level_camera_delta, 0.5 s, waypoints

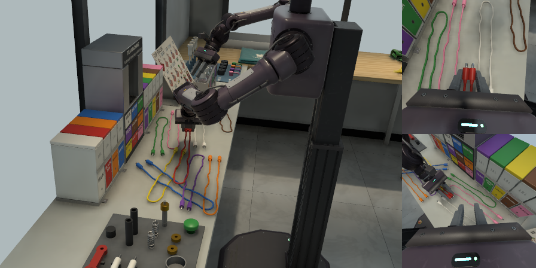R 5 595 1843, -49 75 -45, -67 0 74, 24. L -16 785 1668, -1 82 58, 100 0 2, 30. Base. Camera 1620, 2 44 90, 100 -5 0

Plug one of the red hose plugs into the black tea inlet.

R500500500 L500545529499500500470 B500500500
